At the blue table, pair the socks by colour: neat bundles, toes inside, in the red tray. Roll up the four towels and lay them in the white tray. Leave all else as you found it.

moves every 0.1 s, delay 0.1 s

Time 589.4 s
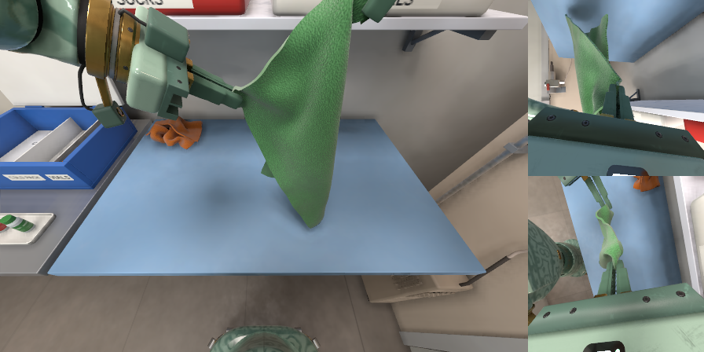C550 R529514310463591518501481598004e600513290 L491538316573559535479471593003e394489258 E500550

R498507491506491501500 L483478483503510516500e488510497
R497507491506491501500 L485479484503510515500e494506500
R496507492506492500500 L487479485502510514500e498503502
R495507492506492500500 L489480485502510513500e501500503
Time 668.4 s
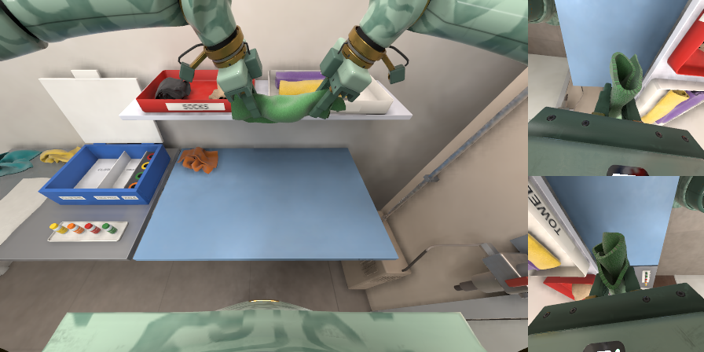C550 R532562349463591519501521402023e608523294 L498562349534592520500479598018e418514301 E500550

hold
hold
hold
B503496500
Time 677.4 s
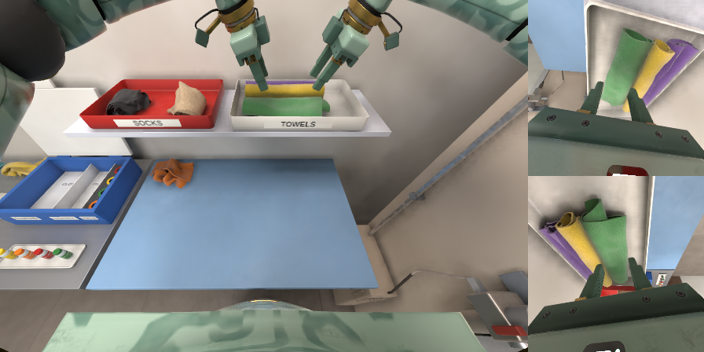C550 R535554371462590519499521402044e594520301 L502554371534592520499479598044e438514305 E500550

R505492513495524517500
R506491516494527520500
R506491518492529523500
R506490520490530526500
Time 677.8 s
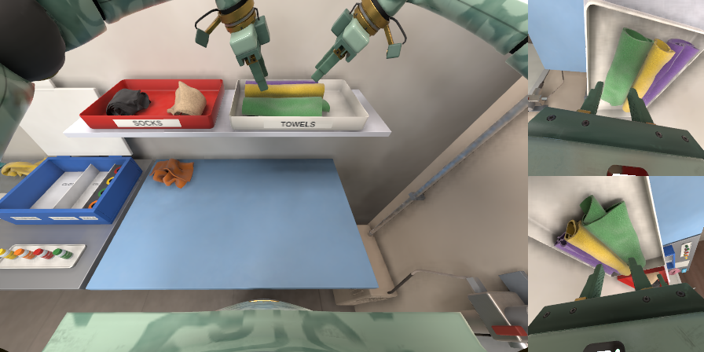C550 R537551378449581529461508408044e598524300 L502554371534592520499479598044e437514305 E500550

R506491521488530529500
R507492522486529532500
R507493522483528534500
R507494522482526535500
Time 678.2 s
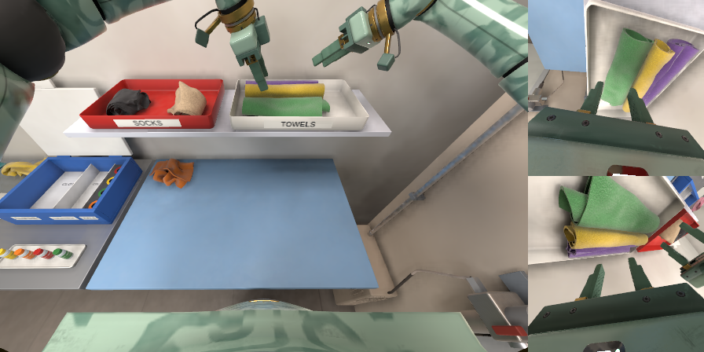C550 R540548386435565539432474431044e602532300 L502554371534592520499479598044e438514305 E500550

R507497522481523536500
R507498522480520537500
R506499522480517537500
R505501520480514535500
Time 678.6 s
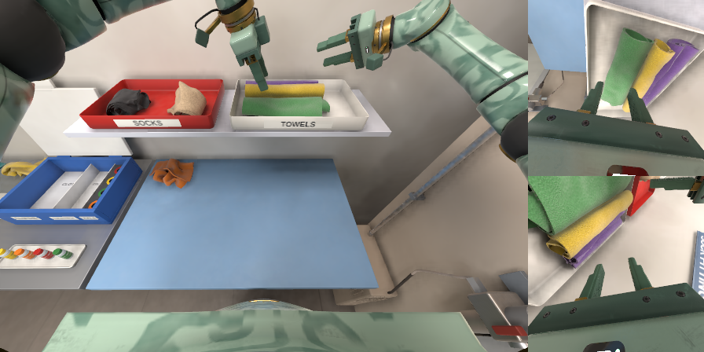C550 R543546397422537550446420474044e603542300 L502554371534592520499479598044e437514305 E500550

R505502518481511533500
R504502517483508531500
R504502515485505527500
R503501512488503522500
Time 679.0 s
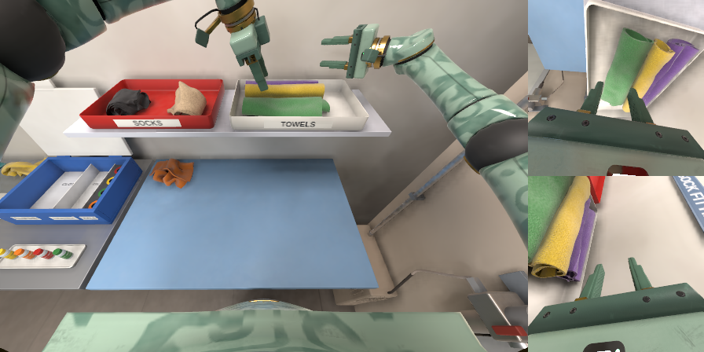C550 R545547404418513555488401505044e598550303 L502554371534592520499479598044e437514305 E500550

R502500506493502513500
hold
R500499499
hold
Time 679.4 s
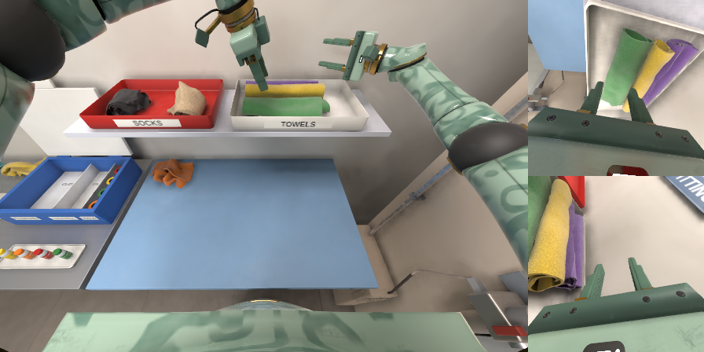C550 R546547407418505556504401514044e594553304 L502554371534592520499479598044e438514305 E500550

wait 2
R500500500
hold
R500499500
hold
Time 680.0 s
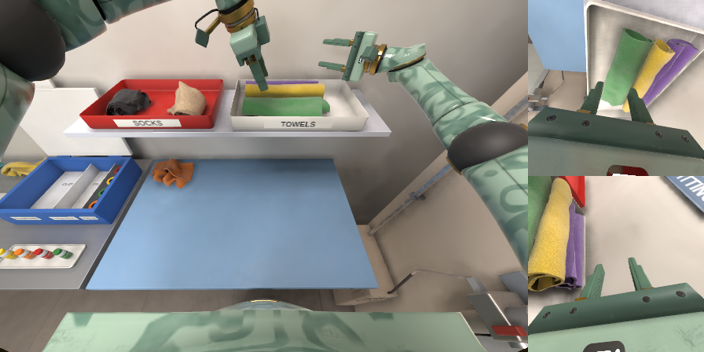C550 R546547407418505557504401514044e593553304 L502554371534592520499479598044e438514305 E500550

hold
hold
R496501484501499497500 L489501494500494497500
R492503468502498493497 L477502489499488495500
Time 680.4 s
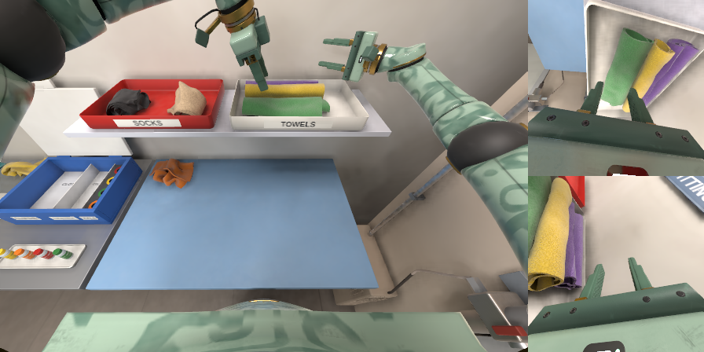C550 R546547407418505556503401514044e593553304 L502554371534592520498479598044e437514305 E500550

R490504459502497492500 L470502486498486494500
R489503458502496492500 L470502486498485494500
R490504460502496492500 L471503487498485493500
R491505461502497492496 L472503488498486493500
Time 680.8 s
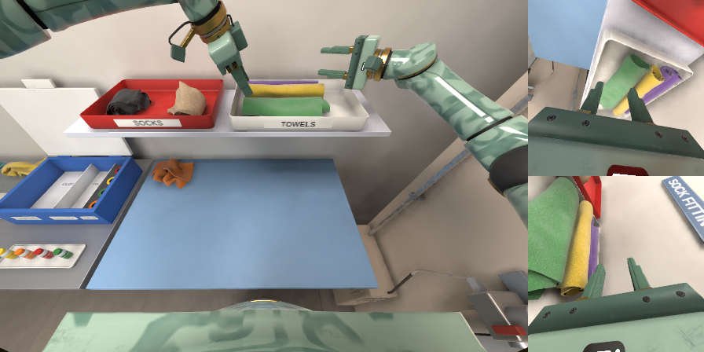C550 R542549391417513554491401511041e608556296 L490556366537589526476482595044e420514302 E500550

R490505460502497492500e525490480 L472503487498486494500
R490504459502496492500 L472503486498486494500
R490504459501496492500 L471503487498486494500
R490504461501496492497 L471503488497486494500
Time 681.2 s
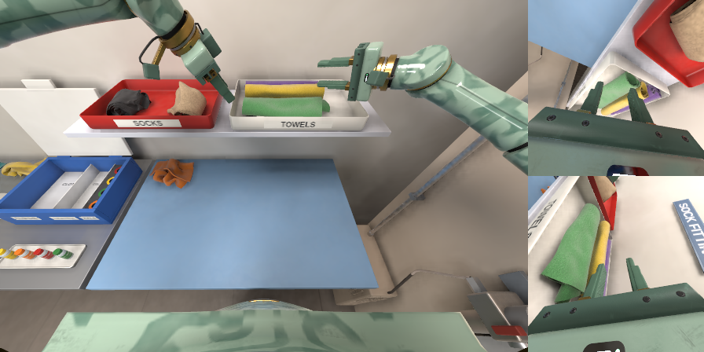C550 R538552374417521551479402507037e619553287 L478557360540586532455488588044e404517296 E500550

R490504461502496492500 L471503488497486494500
R491504461502497491500 L471503487498485494500
R491504460502497491500 L471503487498485494500
R491504463501497492500 L473503488498487494500
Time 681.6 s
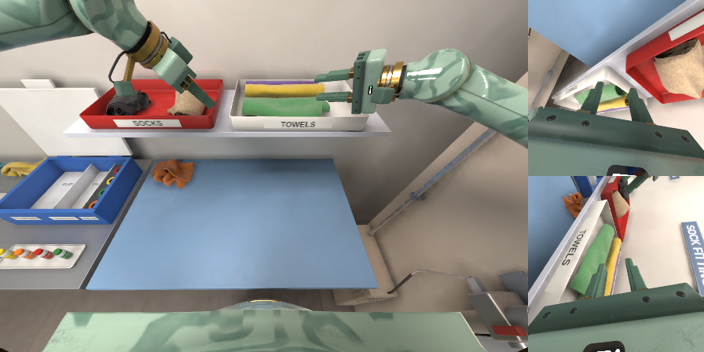C550 R534554358418530548467406504034e626548279 L466559355540583539436496577044e391520287 E500550

R494503476 L483502492499492497500
R498501491500498498500 L495501497499497499500
hold
hold
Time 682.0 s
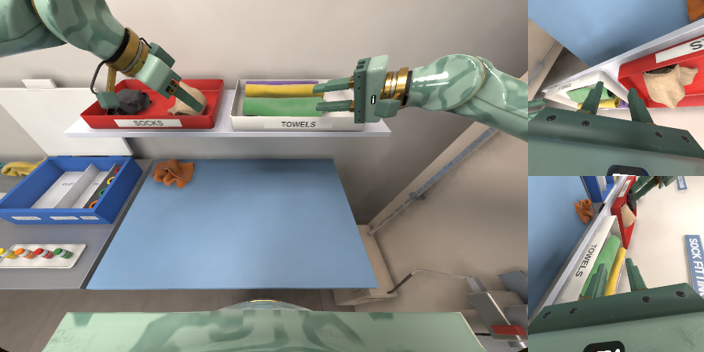C550 R532555350419534547462408502034e629545275 L460559353540582542428500570044e385522282 E500550

hold
R499499499 L499499499
hold
hold
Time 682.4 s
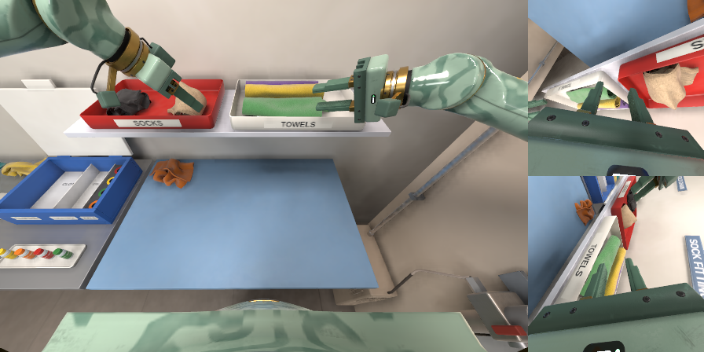C550 R532555350418535546462408502034e629546276 L460559353540582541428500570044e385522282 E500550

R500499500
R499499499
hold
hold
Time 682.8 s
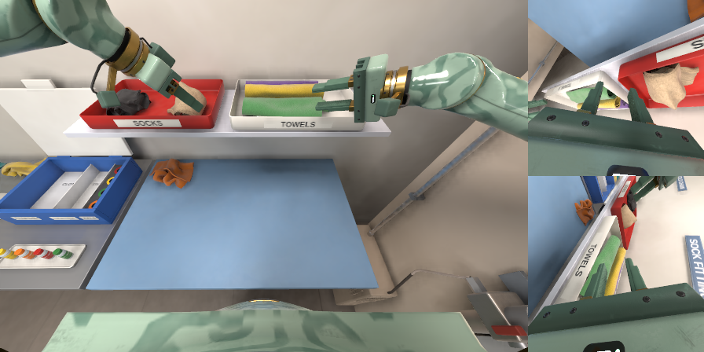C550 R532555350418535546462408502034e629545276 L460559353540582541428500570044e385522282 E500550

B499502500
B494507500
B487515500
B481523500
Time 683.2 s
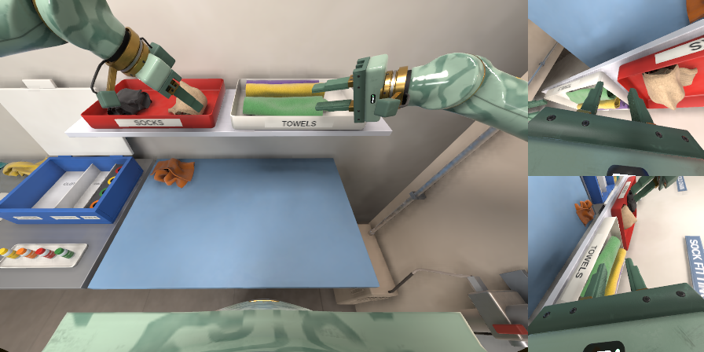C550 R532555350418535546462408502034e629545275 L460560352540582541428500570044e385522282 E500550

B477528500
B474532500
B472534500
B473533500
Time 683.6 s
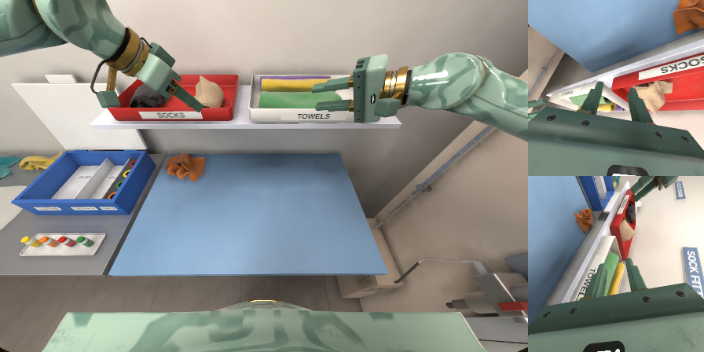C550 R532555350418535546462408502034e629545276 L460559353540582541428500570044e385522282 E500550

B476529500
B480524500
B485518500
B492510500
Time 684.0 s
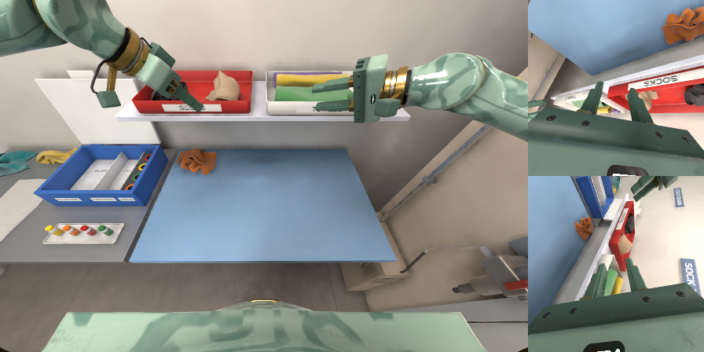C550 R532554350418535546462408502034e630545277 L460559353540582541428500570044e386522283 E500550

hold
hold
hold
hold
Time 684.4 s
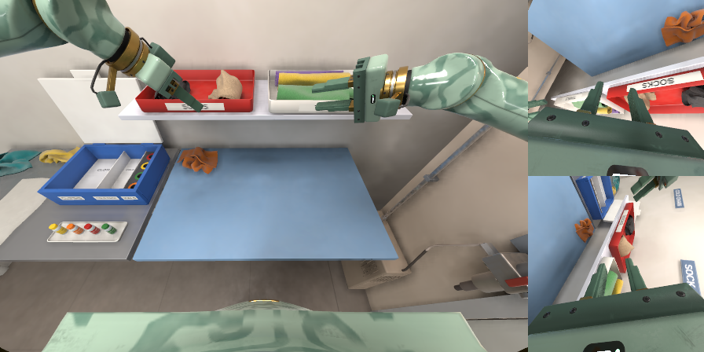C550 R532555350418535546462408502034e629545275 L460559353540582541428500570044e385522282 E500550

hold
hold
hold
hold
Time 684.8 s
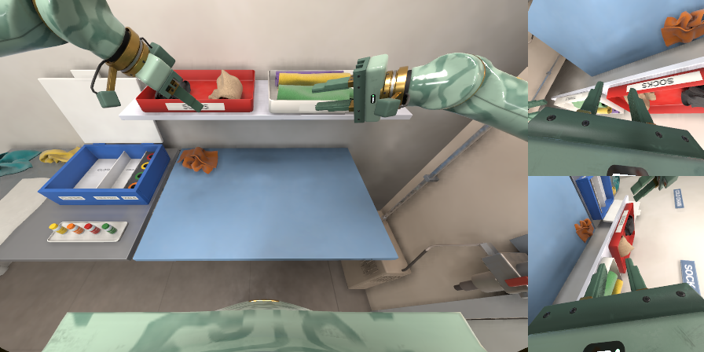C550 R532555350418535546462408502034e629545276 L460559353540582541428500570044e385522282 E500550

R500502499 L500503499e500507502
R500507499e500512501 L500508499e499514503
R500513500e500520502 L500513500e499520503
R500518501e500525503 L500517501e499524504
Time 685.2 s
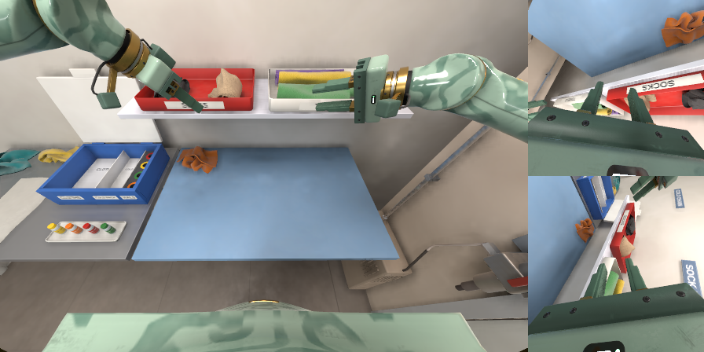C550 R532555349418535546462408502034e629545275 L460560352540582541428500570044e385523282 E500550

R500522501e500528503 L500521501e498529505
R499525500e500529502 L500525500e498530505
R499525499e501527502 L499525499e498528504
R500523500e501526502 L500524499e498527504
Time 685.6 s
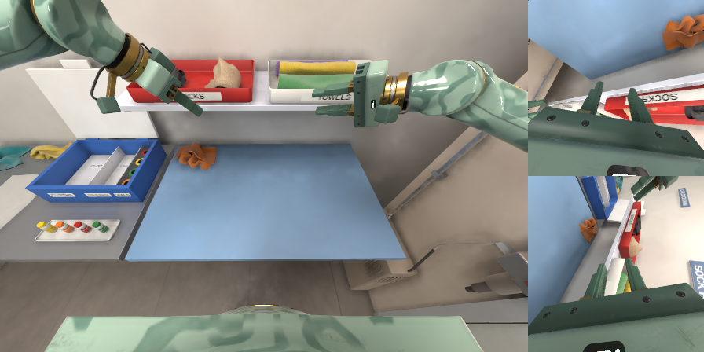C550 R532557347418535546462408502034e629549274 L460562350540582541428500570044e384526282 E500550

R501521500499500500500e501525502 L500522500e499525504
R500519500e501522502 L500520500499500500500e499523504
R500517499e501520502 L500516500e499521504
R500517499e501520502 L500516500e499520504
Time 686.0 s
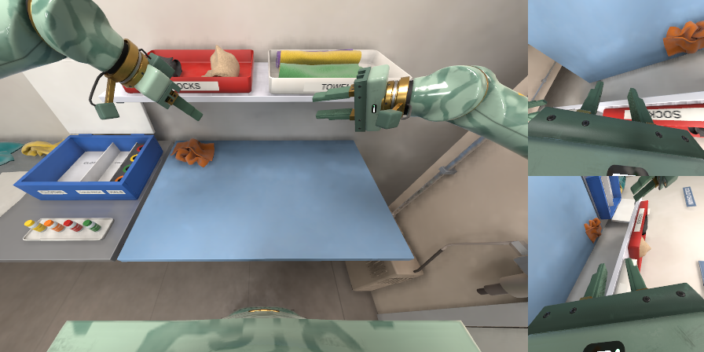C550 R532557345418535546462408502034e629552273 L460562348540582541428500570044e383530281 E500550

R500516500e501520503 L500516500e498520503
R500518500e501522503 L500519499e498523504
R499519500e502523503 L500520499e498524504
R499522500e502524503 L500521500e498525504
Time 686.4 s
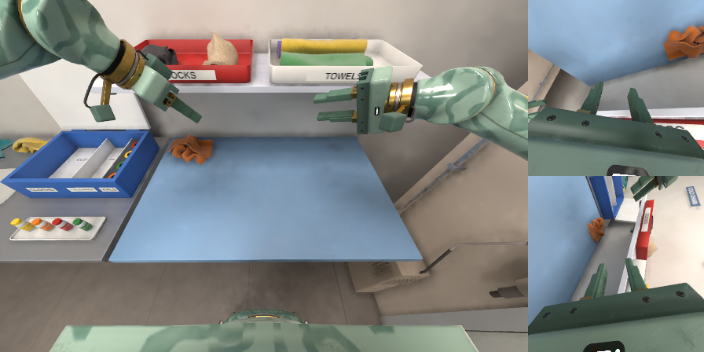C550 R532557342418535546462408503034e630552271 L460562345540582540428501570044e382530280 E500550

R500520500e502524503 L500520500e498525505
R500520499e502525503 L500521500e498526505
R500522499e502526503 L500521499e498526505
R500522500e502526503 L500522499e498526505
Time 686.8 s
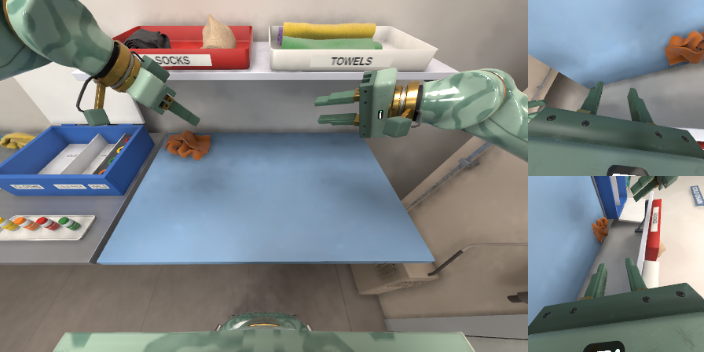C550 R532557339418535546462408502034e630552268 L460562342540582540428500570044e381531278 E500550

R500521500e502525503 L500521500e498526505
R500519500e502524503 L500520500e498525506
R500520499e502524503 L500520499e498525506
R500520499e502525503 L500520499e498525506
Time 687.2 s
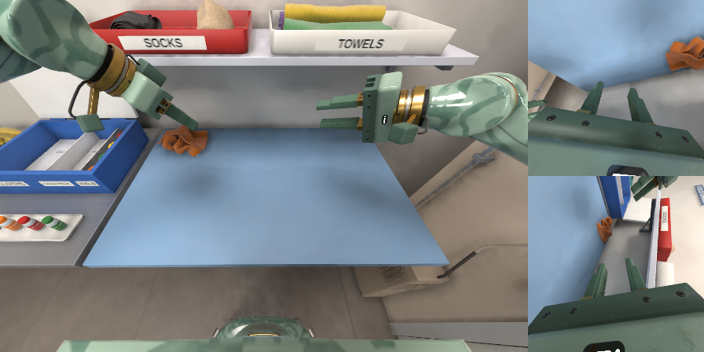C550 R532557335418535546462408502034e631555266 L460561338540582540428500570044e380534277 E500550

R500521499e502526503 L500520499e498526506
R500519499e502525504 L500519499e498525506
R500517499e502526504 L500518499e498526507
R500515499e501525505 L500516499e499525507
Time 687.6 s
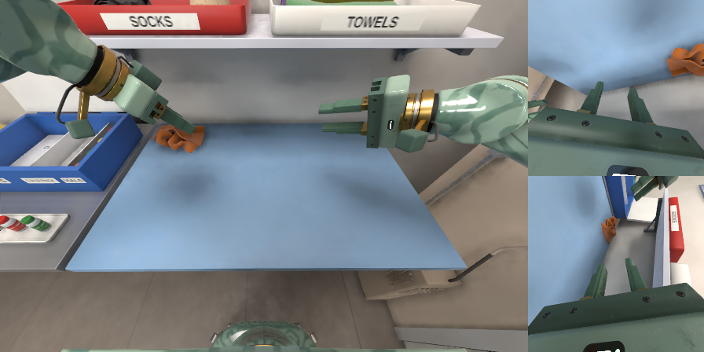C550 R532556330418535546461408502034e632555263 L460561333540582541428500570044e379534274 E500550

R500512499e501522505 L500512499e499521506
R499507498501500500500e500516503 L500507498501500500500e499515504
R499502498e499509501 L500501498e499508503
hold
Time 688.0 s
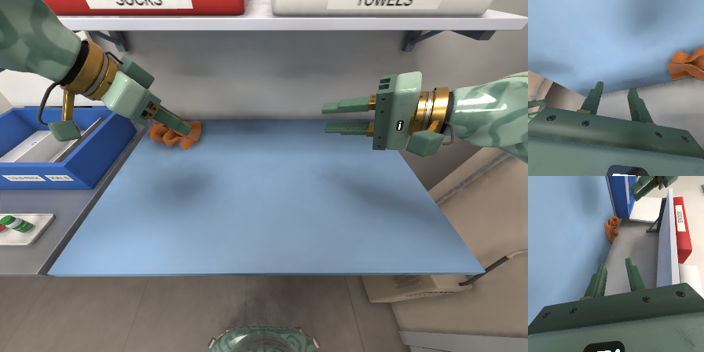C550 R532553326418535546461408502034e632557261 L460558329540582541428500570044e379537273 E500550

R500500499
hold
hold
L499507504499493500500
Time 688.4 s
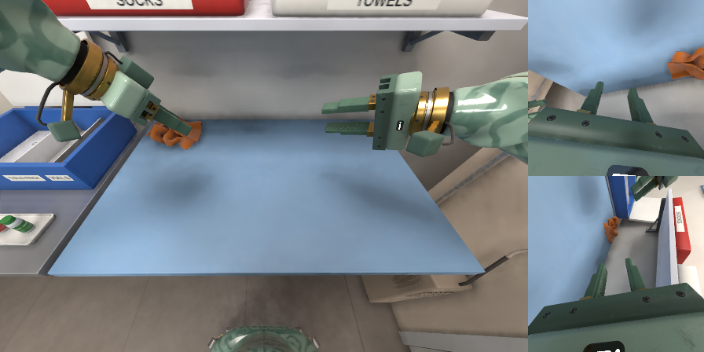C550 R532553326418535546461408502034e632558261 L460558329540582541428500570044e379537273 E500550

L498513507498485501500
L498516509498482501500
L498515509499482501500
L497516508498481502500
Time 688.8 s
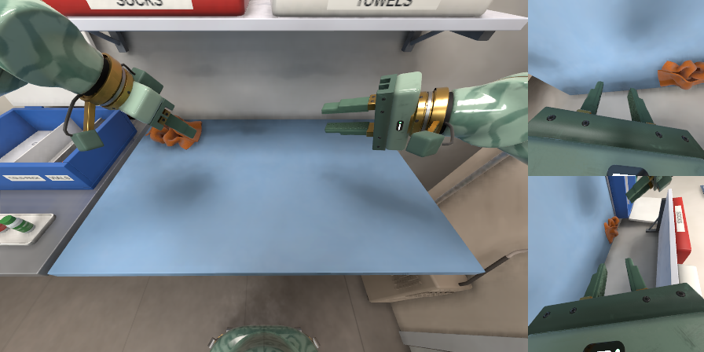C550 R532553326418535546461408502034e632558261 L459562332532583545418501557044e381538275 E500550

L497516507498481502497
L498515508499481501500
L498515508499482501500
L497516507498482502500
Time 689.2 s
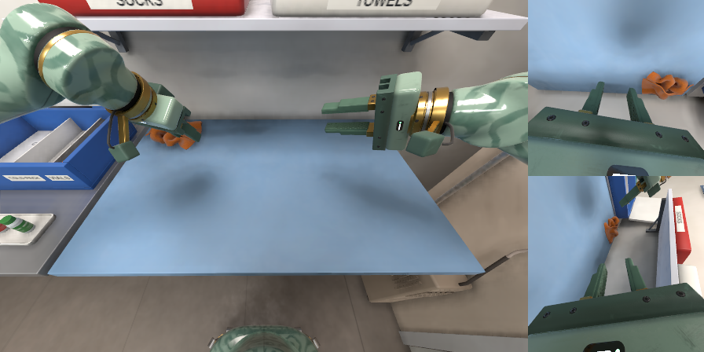C550 R532553326418535546461408502034e632558261 L458569335517585550405500532041e384538280 E500550

L497516507498482502500
L497515507498482501500
L497515507498481501500
L497515506498481502500
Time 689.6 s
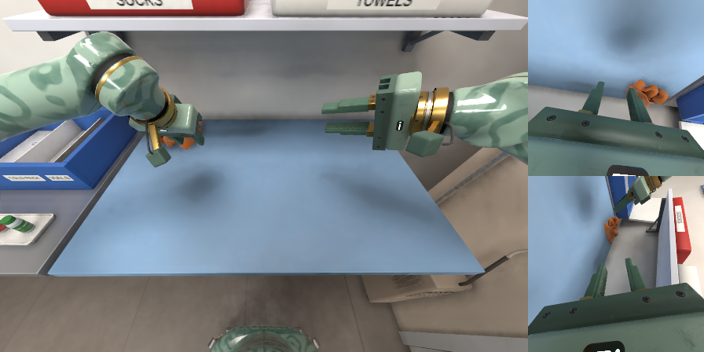C550 R532553326418535546461408502034e632558261 L457577339501587550400499503041e389539285 E500550

L498515506499482502500
L498515506499482501500e515496511
L497515508498482501497e514492510
L494515517501483501500e515491510
